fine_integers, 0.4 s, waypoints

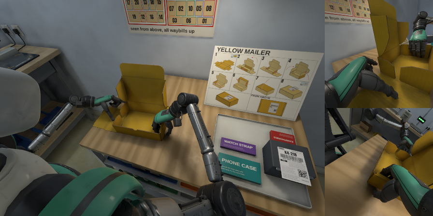R 446 -145 804, -14 -2 -99, -8 100 -1, 29, tips 15 25 124, 21 69 125, 4 69 126, -13 69 121, -28 70 109. L 512 134 804, -1 -66 -75, -81 45 -39, 71, tips 38 11 121, 15 -106 124, 6 -44 74, -10 -40 66, -21 -39 59. Base. Camera 101 -326 1392, 61 30 -73, 35 -93 -9
44565,-14534,80380,1199,-30005,272,2880,1514,2502,12429,2147,6871,12531,400,6893,12556,-1270,6926,12114,-2751,7038,10918,51195,13357,80424,12014,-23811,9000,7110,3808,1134,12130,1527,-10565,12372,605,-4388,7417,-966,-4002,6646,-2104,-3858,5927,0,0,0

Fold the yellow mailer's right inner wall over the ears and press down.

44692,-14407,80037,846,-31294,2393,2747,1530,2473,12422,2043,6789,12535,400,6754,12501,-1271,6847,12151,-2758,7048,10915,51099,13173,78706,11876,-24162,9373,7567,1521,1588,11970,1524,-10488,12403,624,-4311,7399,-973,-4011,6679,-2121,-3857,5860,0,0,-3
